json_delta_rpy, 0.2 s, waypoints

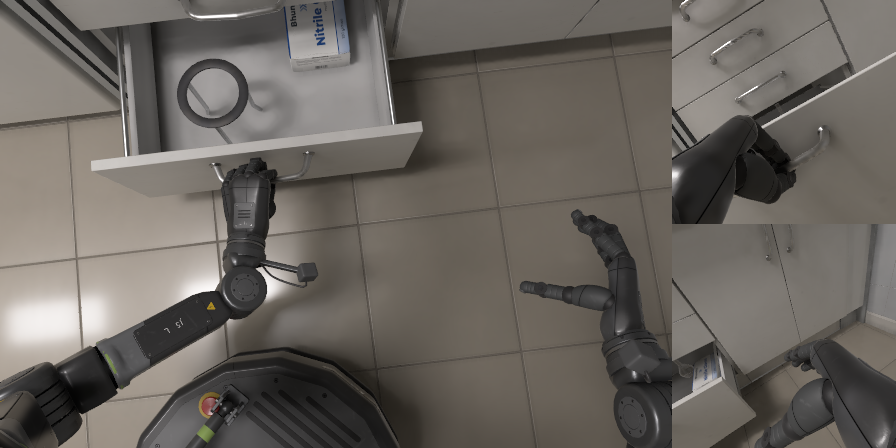R 603 -61 541, 0 78 -63, 100 -1 -2, 96, tips 15 -12 123, 21 106 124, 4 106 125, -13 107 122, -28 104 102. L 468 347 357, 54 26 -80, -58 -57 -58, 0, tips 14 -37 124, 19 -46 124, 4 -49 122, -12 -47 122, -28 -56 109. Camera 395 133 1256, 8 8 -99, 62 -79 -1

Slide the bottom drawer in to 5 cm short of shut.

{"right": {"position": {"x": -0.1, "y": -0.3, "z": -0.6}}, "left": {"position": {"x": 32.2, "y": 32.8, "z": 3.9}, "rotation": {"roll": 0.6, "pitch": -0.7, "yaw": 0.0}, "thumb": {"thumb_x": 3.3, "thumb_y": -19.9, "thumb_z": -7.3}, "index": {"index_x": 0.3, "index_y": 9.1, "index_z": -4.0}, "middle": {"middle_x": 0.0, "middle_y": 0.8, "middle_z": 0.0}, "ring": {"ring_x": 0.0, "ring_y": 0.1, "ring_z": 0.0}, "little": {"little_x": 0.1, "little_y": 0.0, "little_z": 0.0}}}
